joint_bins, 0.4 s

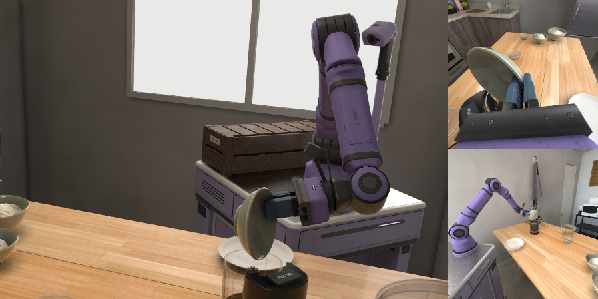R joints 49 39 19 100 -92 86 -52, 658 -588 1164, -47 -85 -24, -88 44 16, 7. Camera 1406 -1115 1513, -85 47 -25, 47 88 6

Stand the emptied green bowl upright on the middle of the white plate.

140 121 136 131 140 105 133 0
